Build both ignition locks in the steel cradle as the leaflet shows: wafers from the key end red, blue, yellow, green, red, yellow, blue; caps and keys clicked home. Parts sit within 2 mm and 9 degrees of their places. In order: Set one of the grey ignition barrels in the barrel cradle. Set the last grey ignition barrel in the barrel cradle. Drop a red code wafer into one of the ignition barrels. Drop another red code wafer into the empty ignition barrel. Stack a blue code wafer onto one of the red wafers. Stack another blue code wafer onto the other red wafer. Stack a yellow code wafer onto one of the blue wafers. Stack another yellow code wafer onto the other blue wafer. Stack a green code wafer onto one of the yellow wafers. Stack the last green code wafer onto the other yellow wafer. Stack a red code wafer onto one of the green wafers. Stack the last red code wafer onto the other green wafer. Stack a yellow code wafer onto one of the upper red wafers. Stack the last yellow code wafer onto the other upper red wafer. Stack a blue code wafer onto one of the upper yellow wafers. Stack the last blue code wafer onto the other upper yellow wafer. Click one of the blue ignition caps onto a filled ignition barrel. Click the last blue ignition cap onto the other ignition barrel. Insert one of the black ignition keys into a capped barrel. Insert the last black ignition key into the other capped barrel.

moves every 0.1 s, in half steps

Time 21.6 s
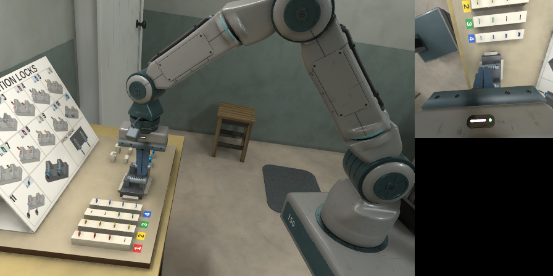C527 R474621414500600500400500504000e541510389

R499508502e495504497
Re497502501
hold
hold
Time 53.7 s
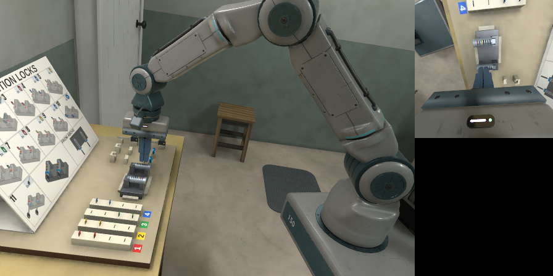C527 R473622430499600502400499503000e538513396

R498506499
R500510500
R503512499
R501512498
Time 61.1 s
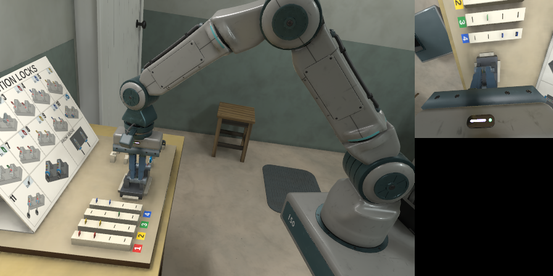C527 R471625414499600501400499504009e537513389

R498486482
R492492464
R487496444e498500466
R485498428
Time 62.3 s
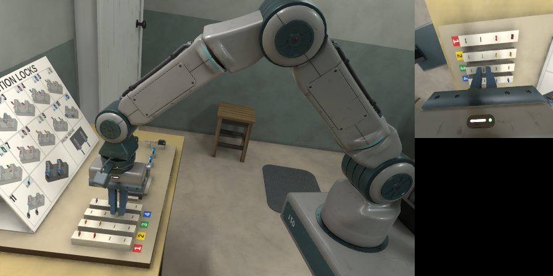C527 R465631387499600501400499504009e534517375

hold
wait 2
R502506501
R502510501
hold
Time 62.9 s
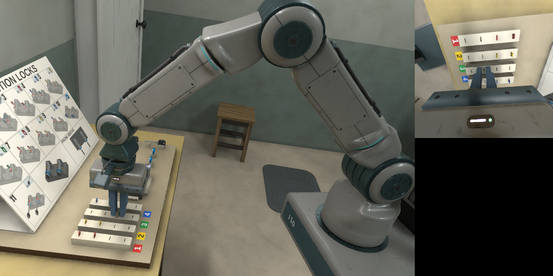C527 R465632387499600501400499504009e533518375

R500504500
R500502500500502500491
hold
R500498500
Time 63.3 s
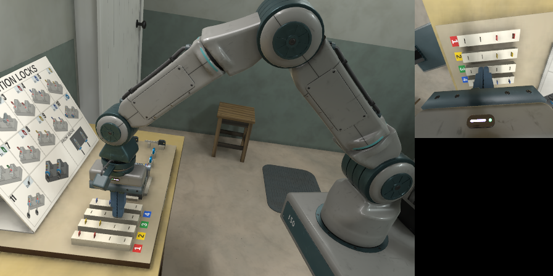C527 R465632387499600501400499504000e533518375

R500488500
R501474506
R504456527
R507444552
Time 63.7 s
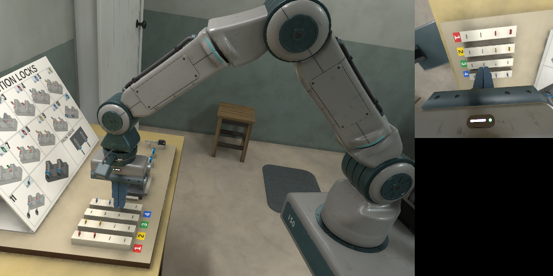C527 R466626390499600501400499504000e535515376

R511454579
R514472595e513486539
R516488604e504496541
R513496604
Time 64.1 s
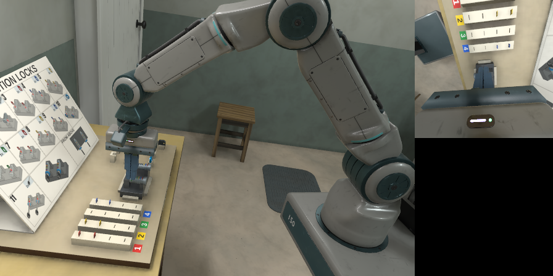C527 R469620410499600501400499504000e538512385

R513502604
R514504600
R512502577
R508504550502500501500
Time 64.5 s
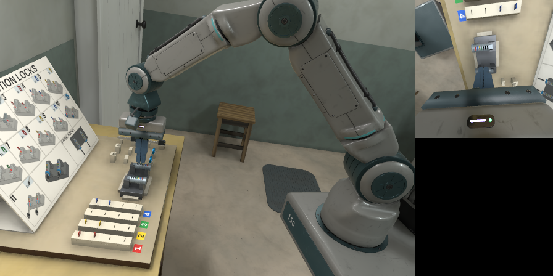C527 R471621429499600501400499505000e538513395

R504506524
R502508508
hold
hold
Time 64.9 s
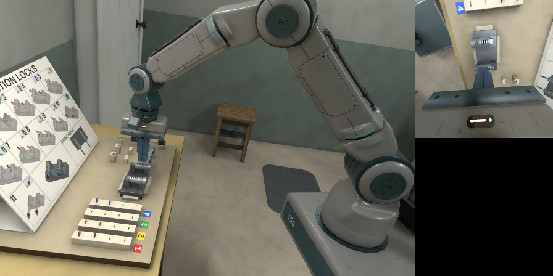C527 R472622431499600501400499504000e537514396

R500500500
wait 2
R500502500
R500504500499498502500
R501506498
R501508498
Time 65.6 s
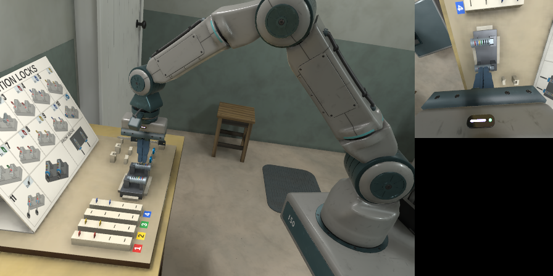C527 R472623431498600501400498504000e537514397

R501510498
R500512500
R499510502
hold
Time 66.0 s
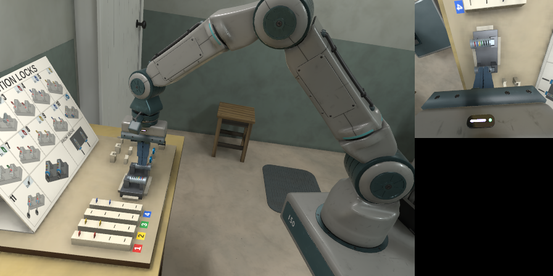C527 R472625430498600501400498504000e536515397

R500502500
hold
hold
R500498500500500500510
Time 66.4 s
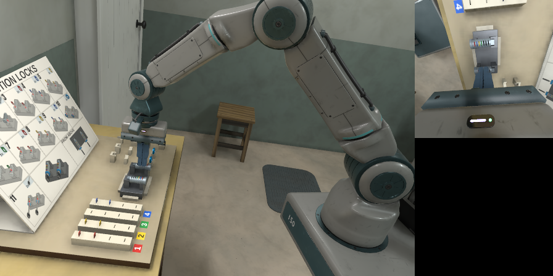C527 R472625430498600501400498504000e536515397

R500498500500500500509
hold
hold
R500498500
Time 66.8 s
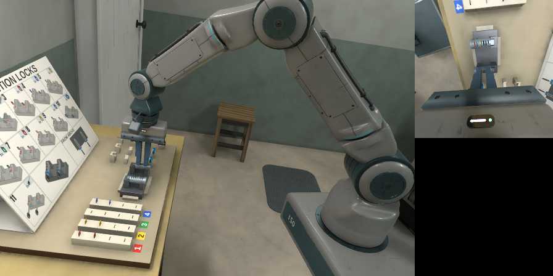C527 R472625430498600501400498504009e536515397

R500492496
R497488486
R493490467
R487494444
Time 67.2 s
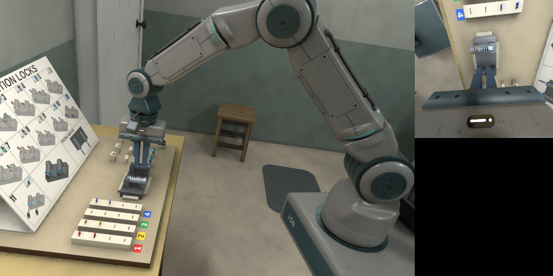C527 R471623426498600501400498504009e537514395

R482498421
R478500409e492502450
R477500404499500497500
R475500403
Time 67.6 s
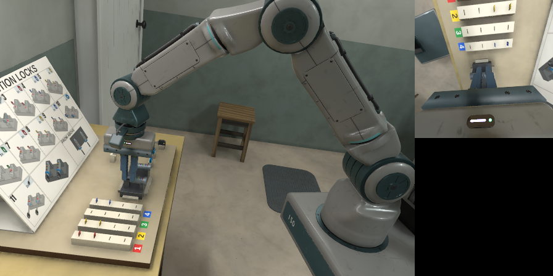C527 R466623407499600501400499504009e536514386

R477500404
R477498404
R477500404
R476504405
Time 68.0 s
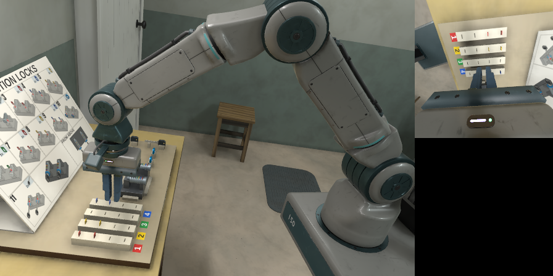C527 R461623386499600501400499504009e535516377

R476514405
R477522414e484528451
R483532434e483530460
R490532460
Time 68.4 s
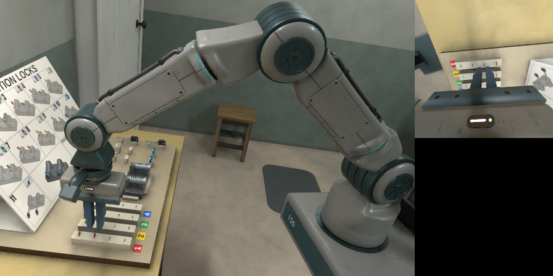C527 R457628370500600501400499504009e532521367

R496524483500500500500
R499512494
R500504500
hold
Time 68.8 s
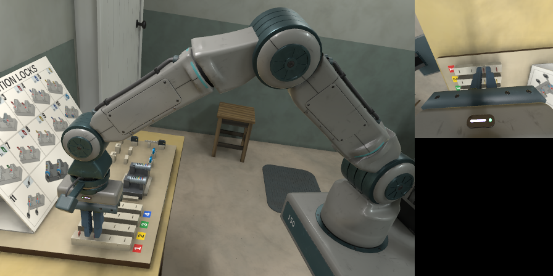C527 R457631369499600501400499504009e530524366

hold
R500500500
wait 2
R500504500
R500510500
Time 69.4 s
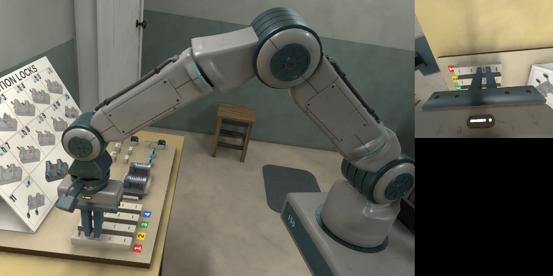C527 R457631369499600501400499504009e530524366

hold
R502504501
R502500501500500500491
hold
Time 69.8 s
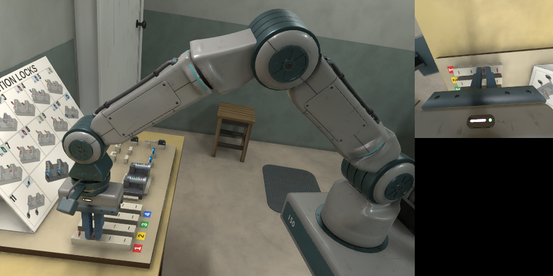C527 R457632369500600501400499504003e530524366

hold
hold
R500498500
R500488500
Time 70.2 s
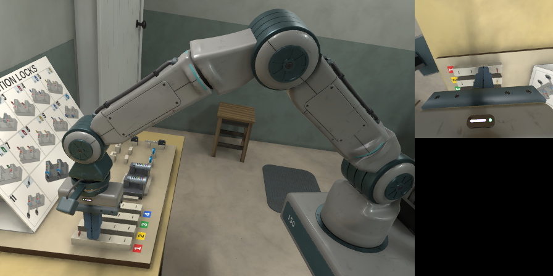C527 R457632369500600501400499504000e530524366

R501474506
R507454526
R516444553
R523454582
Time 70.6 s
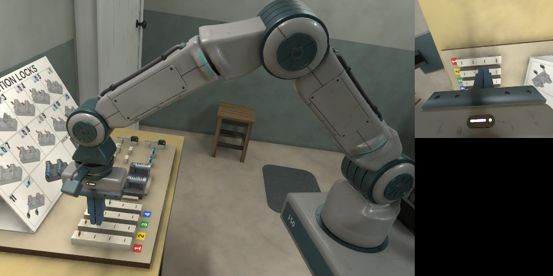C527 R458624374499600501400499504000e533519369

R528474600
R530490608
R533498607
R533500607
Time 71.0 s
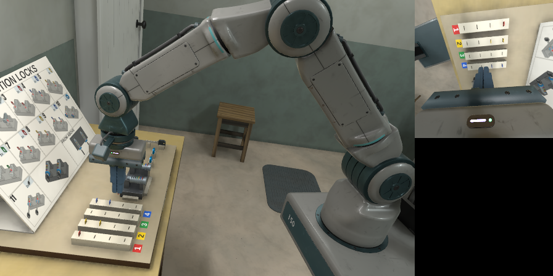C527 R464620396499600501400499504000e537514380

R531502603e506492542
R523502582
R516504553
R507506526
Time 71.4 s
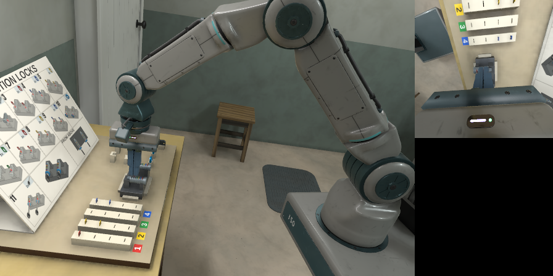C527 R470621413500600501400500504000e538513388

R502508508
hold
R498502499
R500500500
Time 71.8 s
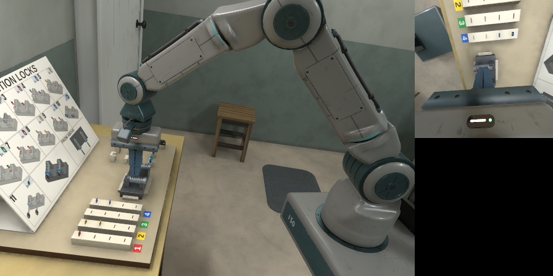C527 R470622415500600501400500504000e537513388

hold
hold
R500502500
R500504500499500502500
R500506500
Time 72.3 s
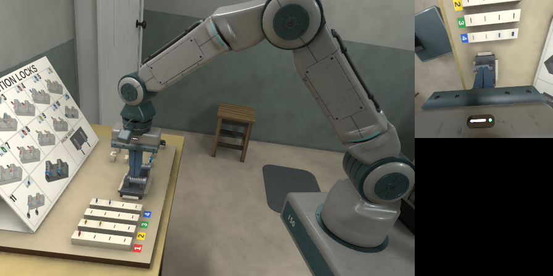C527 R470623415499600501400499504000e537513388

R500508500
R501512498
R500512500
R500510500
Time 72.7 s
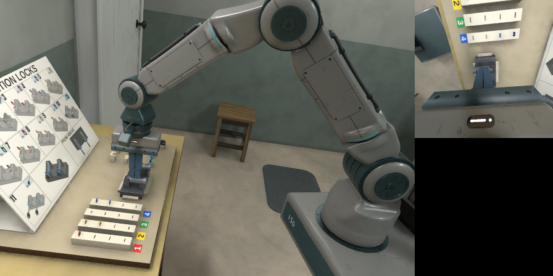C527 R470625414499600501400499504000e537514389

hold
hold
hold
R500500500500500500510
R500500500500500500509
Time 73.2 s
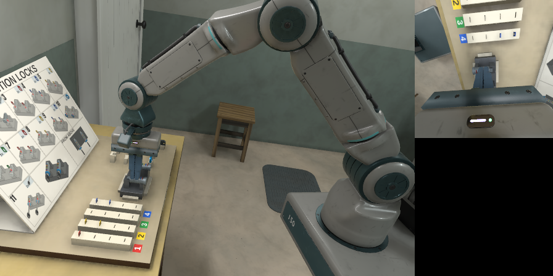C527 R470625414499600501400499504010e536514389

hold
hold
R500496500
R499490497
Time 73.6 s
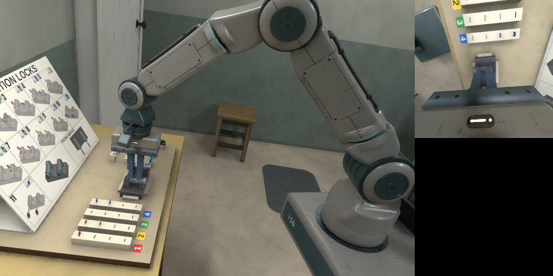C527 R470625414499600501400499504009e536514389

R496486488
R487490468
R478496450
R468500432
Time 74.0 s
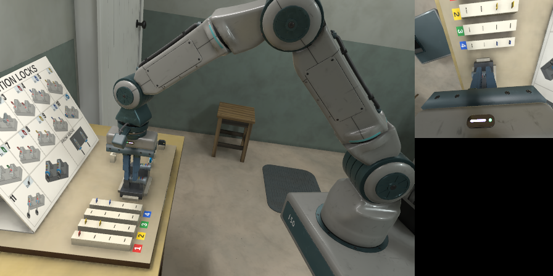C527 R467623408499600501400499504009e536514386

R463500421
R459500416
R459500416
R461500417e481526452
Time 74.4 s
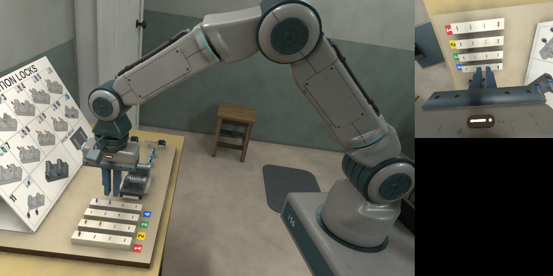C527 R459623391499600501400499504009e533518378

R461504417501500498500e479530451
R460514415
R464526424
R472534444
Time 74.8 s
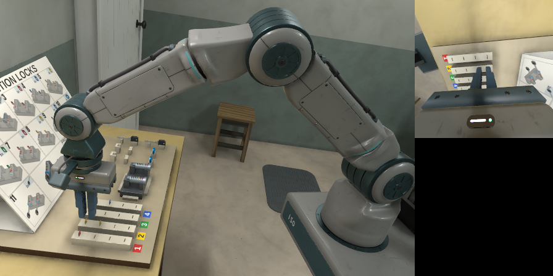C527 R451626374500600501400500504009e528525369

R482532465
R493522486
R498510496
hold
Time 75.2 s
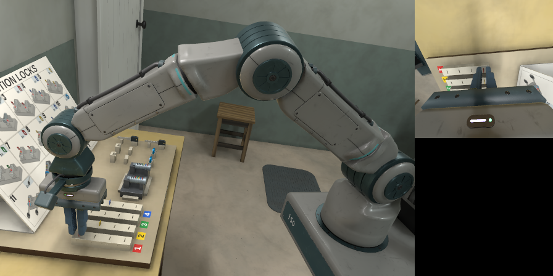C527 R449631369500600501400500504009e526529367

hold
hold
R502500501
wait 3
R500506500
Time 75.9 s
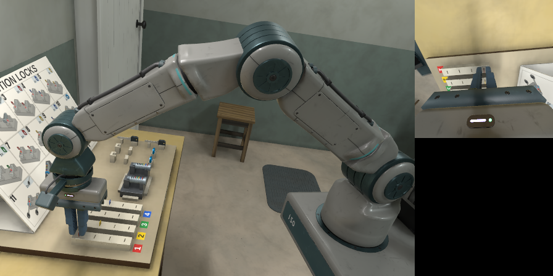C527 R449631369500600501400500504009e526529367

R500510500
hold
R502504501
R502500501502500501491
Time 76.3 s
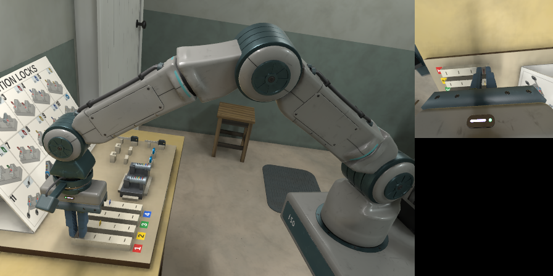C527 R449632369500600501400500504009e525530367

R500500500
R498498499500500500500
R500488500
R501474506
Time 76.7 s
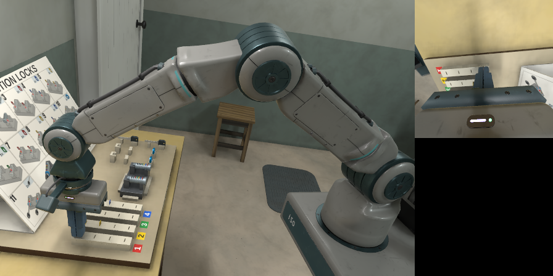C527 R449631369500600501400500504000e526529366

R508456524
R516446549
R526454574
R533470588
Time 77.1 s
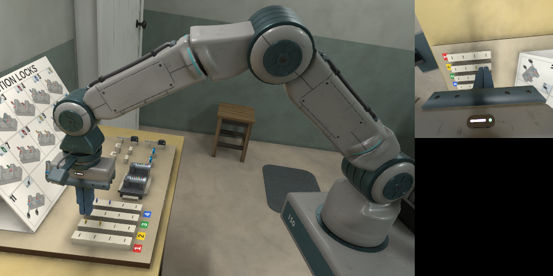C527 R452622378499600501400499504000e530522371

R536486595
R535496597e517478540
R535500597e513484539
R535500597e513484542
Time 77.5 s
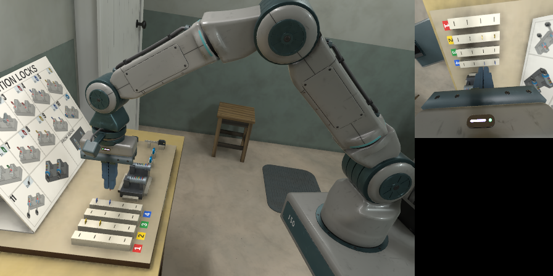C527 R459620399499600501400499504000e533517380

R535498597e513486546
R535500597e511490545
R533502596e511492545
R534502591e509494544
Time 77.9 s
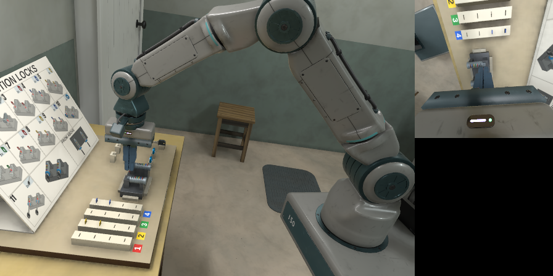C527 R466620419500600501400500504000e536515390

R527502572e509496534
R516504549499500502500e505500522
R506506523
R503508509
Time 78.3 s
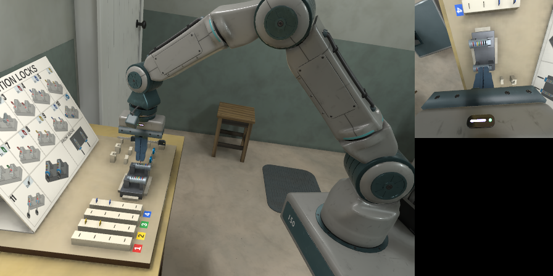C527 R470621430499600501400499504000e537515396

hold
hold
hold
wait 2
R500502500
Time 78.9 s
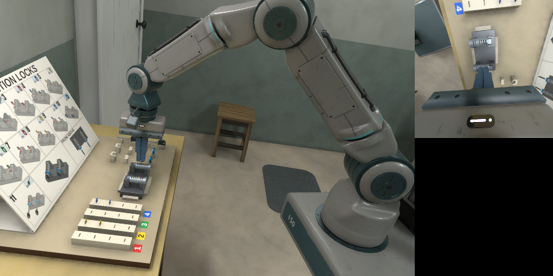C527 R471622431499600501400499504000e536515396

hold
R500506500
R501508498
R501512498
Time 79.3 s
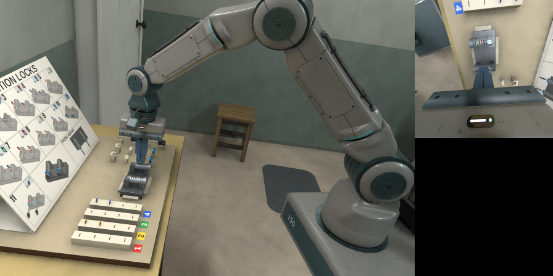C527 R471623430499600501400499504000e536515396

R498512499
R500512500
R500506500
hold
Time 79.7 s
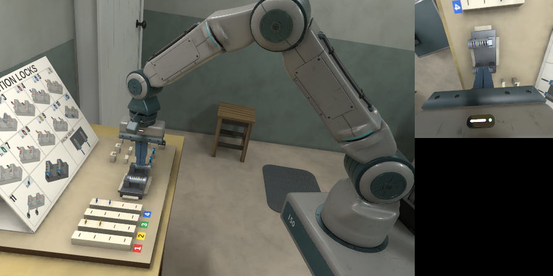C527 R471625431499600501400499504000e535516396

hold
R500500500500500500510
R500500500500500500509
hold
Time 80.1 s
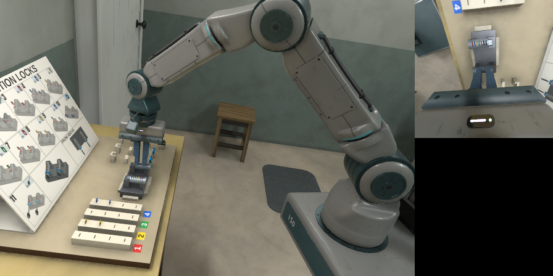C527 R471625430499600501400499504009e535516396

R499496497
R500488496
R496486481
R490492460
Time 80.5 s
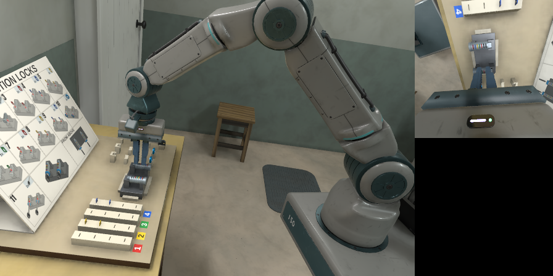C527 R470623428499600501400499504009e536515395

R483498434
R477500414
R474500404
R473500402
